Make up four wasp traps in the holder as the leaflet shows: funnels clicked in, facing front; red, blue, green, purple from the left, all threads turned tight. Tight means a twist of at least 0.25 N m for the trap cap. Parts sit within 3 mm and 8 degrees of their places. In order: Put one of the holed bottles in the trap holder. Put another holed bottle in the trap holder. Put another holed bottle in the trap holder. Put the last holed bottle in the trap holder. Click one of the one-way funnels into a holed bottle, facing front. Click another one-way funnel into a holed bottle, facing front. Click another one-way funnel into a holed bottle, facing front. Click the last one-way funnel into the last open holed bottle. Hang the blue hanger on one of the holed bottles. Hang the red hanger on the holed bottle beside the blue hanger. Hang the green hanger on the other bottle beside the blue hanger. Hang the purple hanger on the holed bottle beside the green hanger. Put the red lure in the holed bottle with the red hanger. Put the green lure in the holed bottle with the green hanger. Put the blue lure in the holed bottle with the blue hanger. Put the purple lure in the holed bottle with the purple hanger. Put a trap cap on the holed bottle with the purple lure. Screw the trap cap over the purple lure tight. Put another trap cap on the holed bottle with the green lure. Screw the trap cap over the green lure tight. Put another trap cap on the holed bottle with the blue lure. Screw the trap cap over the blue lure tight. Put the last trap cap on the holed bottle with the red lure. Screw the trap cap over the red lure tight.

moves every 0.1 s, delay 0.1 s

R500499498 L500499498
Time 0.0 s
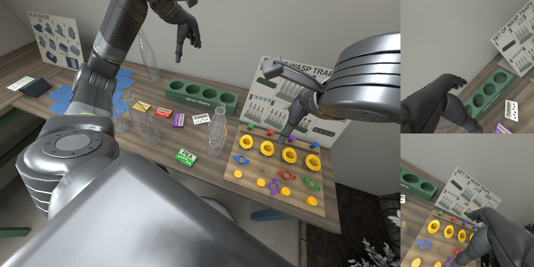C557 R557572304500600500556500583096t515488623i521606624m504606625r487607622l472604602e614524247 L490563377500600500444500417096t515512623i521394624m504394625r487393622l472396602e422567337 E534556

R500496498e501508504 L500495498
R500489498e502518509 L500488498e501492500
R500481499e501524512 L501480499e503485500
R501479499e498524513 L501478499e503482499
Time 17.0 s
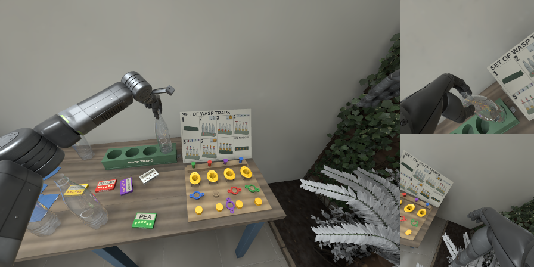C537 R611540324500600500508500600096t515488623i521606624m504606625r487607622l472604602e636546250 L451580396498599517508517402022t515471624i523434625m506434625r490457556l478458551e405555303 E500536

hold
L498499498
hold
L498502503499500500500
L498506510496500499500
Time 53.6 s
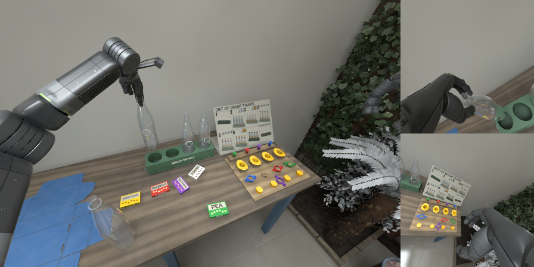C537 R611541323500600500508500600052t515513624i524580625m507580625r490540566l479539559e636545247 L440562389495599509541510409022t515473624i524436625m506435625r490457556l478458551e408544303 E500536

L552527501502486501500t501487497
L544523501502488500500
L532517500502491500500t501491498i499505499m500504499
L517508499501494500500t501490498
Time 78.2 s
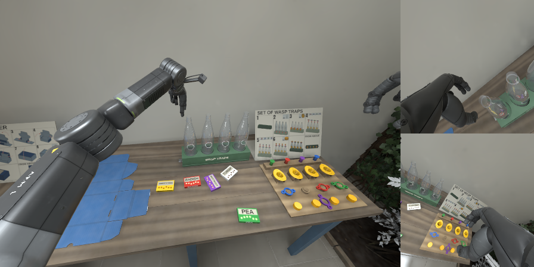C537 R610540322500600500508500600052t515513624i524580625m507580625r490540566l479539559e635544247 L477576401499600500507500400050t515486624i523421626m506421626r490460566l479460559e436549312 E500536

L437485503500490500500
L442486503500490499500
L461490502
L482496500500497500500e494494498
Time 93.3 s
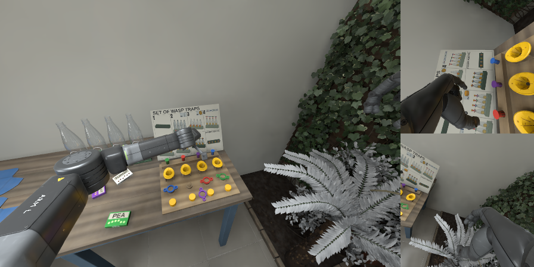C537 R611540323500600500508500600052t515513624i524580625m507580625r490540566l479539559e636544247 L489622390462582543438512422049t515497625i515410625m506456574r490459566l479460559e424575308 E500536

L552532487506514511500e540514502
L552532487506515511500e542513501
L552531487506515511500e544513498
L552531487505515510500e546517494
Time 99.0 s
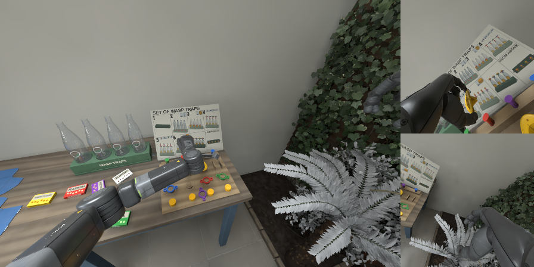C537 R611540323500600500508500600052t515513624i524580625m507580625r490540566l479539559e636544247 L481623386474581553516557420034t515488624i515421625m506455563r490457556l478458551e430602297 E500536

L472497501504484486500
L472497501504485485500
L472498501504485485500
L471499500504485486500
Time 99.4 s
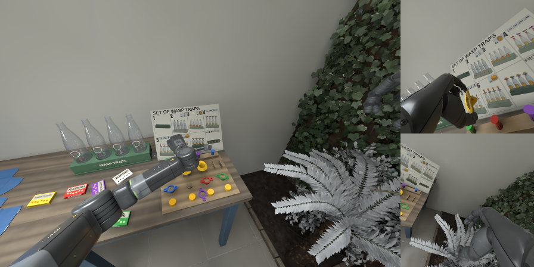C537 R611540323500600500508500600052t515513624i524580625m507580625r490540566l479539559e636544247 L471622387479583552542556428034t515488624i515421625m506455563r490457556l478458551e428604295 E500536

L471499500504484486500
L470499500504484486500e496503497
L471499501504485486500e495502497
L471499501504485486500e496502497
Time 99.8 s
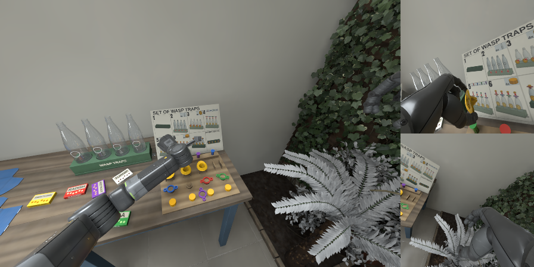C537 R611540323500600500508500600052t515513624i524580625m507580625r490540566l479539559e636544247 L460622387485584553566549442034t515488624i515421625m506455563r490457556l478458551e426606293 E500536

L472500501504485485500e497503497
L471500500504484485500e498502497
L471500500504484486500
L471499500504485486500
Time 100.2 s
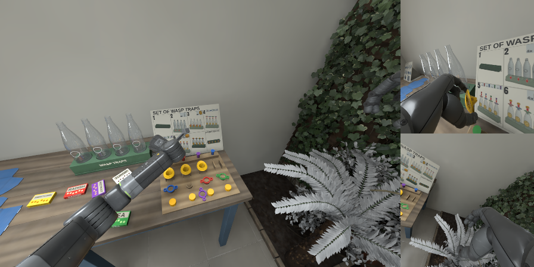C537 R611540323500600500508500600052t515513624i524580625m507580625r490540566l479539559e636544247 L450622388490583555584537459034t515488624i515421625m506455563r490457556l478458551e425607292 E500536

L472499500504485486500
L471499500504485485500
L471499501504484485500
L471500501504484485500
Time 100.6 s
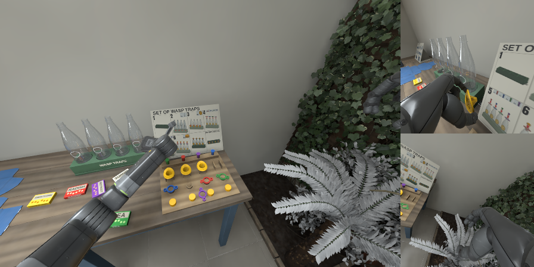C537 R611540323500600500508500600052t515513624i524580625m507580625r490540566l479539559e636544247 L440622388495582558595521479034t515488624i515421625m506455563r490457556l478458551e424608291 E500536

L472499501504485486500
L472500500504485486500
L471499500504485486500e495497501
L471499500504485485500
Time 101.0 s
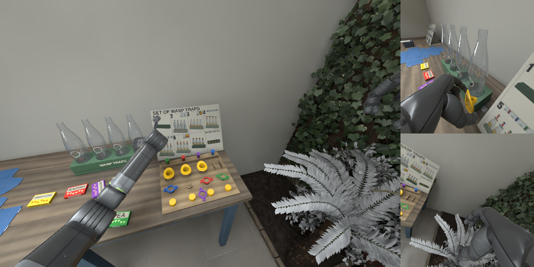C537 R611540323500600500508500600052t515513624i524580625m507580625r490540566l479539559e636544247 L429622389498579561600503499034t515488624i515421625m506455563r490457556l478458551e424608291 E500536

L471499500504485486500
L472500500504485486500
L476500500503486488500
L483499500502490491500
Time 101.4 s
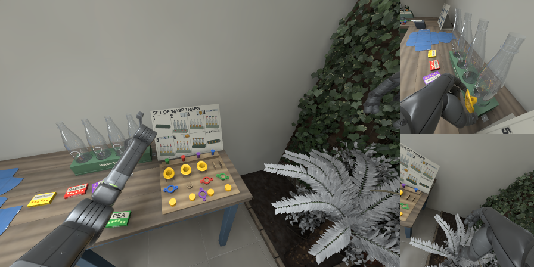C537 R611540323500600500508500600052t515513624i524580625m507580625r490540566l479539559e636544247 L419622389501576565597483519034t515488624i515421625m506455563r490457556l478458551e423607291 E500536

L490499499501495495500
L495499499501498498500
hold
hold
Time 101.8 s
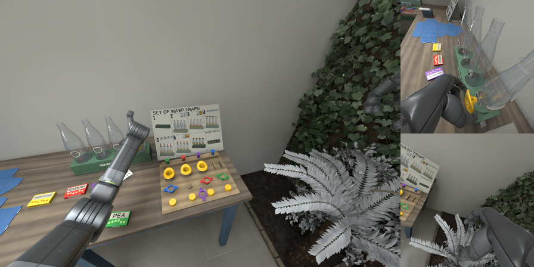C537 R611540323500600500508500600052t515513624i524580625m507580625r490540566l479539559e636544247 L414622390501574567593474527034t515488624i515421625m506455563r490457556l478458551e422606292 E500536

hold
hold
L498504503501500502500
L496508506502500505500
L496508509502500505500
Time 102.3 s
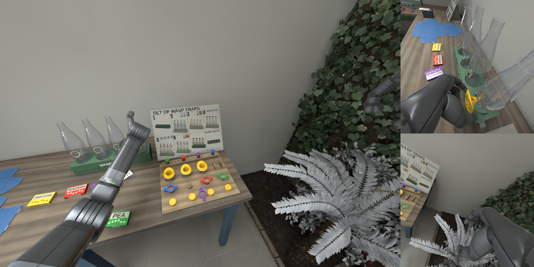C537 R611540323500600500508500600052t515513624i524580625m507580625r490540566l479539559e636544247 L414623391500574567593476527034t515488624i515421625m506455563r490457556l478458551e423606292 E500536

L496503510
L496499510
L497499508
L497499506
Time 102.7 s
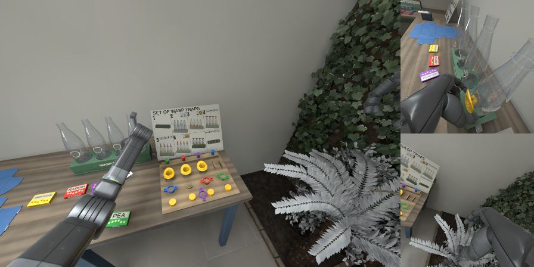C537 R611540323500600500508500600052t515513624i524580625m507580625r490540566l479539559e636544247 L413624395497573568594479527034t515488624i515421625m506455563r490457556l478458551e424605293 E500536

L498499505
L498499503t502491500
hold
hold
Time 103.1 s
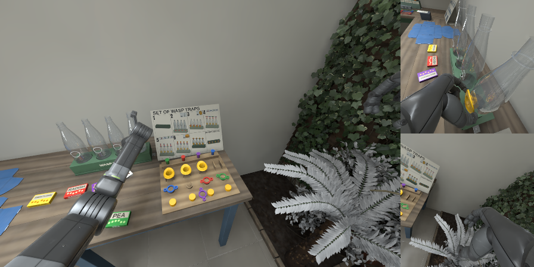C537 R611540323500600500508500600052t515513624i524580625m507580625r490540566l479539559e636544247 L412625397497573568594479527034t516488624i515421625m506455563r490457556l478458551e425603295 E500536

hold
Lt500491499
hold
hold
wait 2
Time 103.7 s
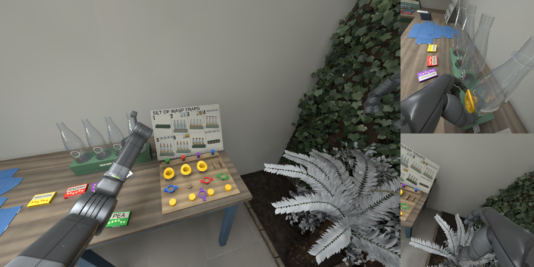C537 R611540323500600500508500600052t515513624i524580625m507580625r490540566l479539559e636544247 L412625397497573568594479527034t516488624i515421625m506455563r490457556l478458551e425603295 E500536

hold
L499500499
Lt499491499
L499501499
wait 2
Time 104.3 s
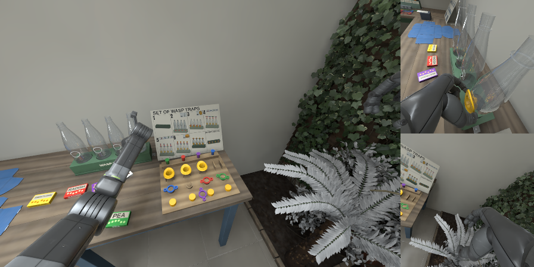C537 R611540323500600500508500600052t515513624i524580625m507580625r490540566l479539559e636544247 L412625397497573568594479527034t515488624i515421625m506455563r490457556l478458551e425603295 E500536

L499500499
hold
hold
L499500500
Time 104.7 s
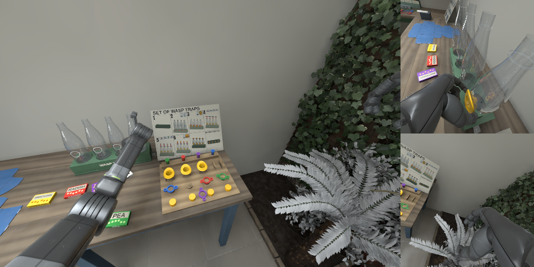C537 R611540323500600500508500600052t515513624i524580625m507580625r490540566l479539559e636544247 L412625397497573568594479527034t515488624i515421625m506455563r490457556l478458551e425603295 E500536

hold
L499500499
L499501499
hold
hold
L499499499
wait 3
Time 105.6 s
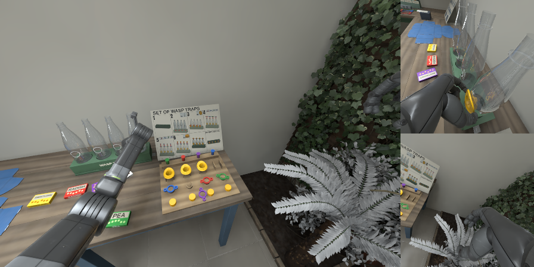C537 R611540323500600500508500600052t515513624i524580625m507580625r490540566l479539559e636544247 L412626397497573568594479527034t515488624i515422625m506455563r490457556l478458551e425603295 E500536

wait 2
Lt500495500i500505500
Lt500499500i500501500
Lt500501500i500499500
Lt500502500i500498500
Lt500502500i500498500
Lt500503500i500497500
Lt500506500i500492500m500501504r500501502l500501501
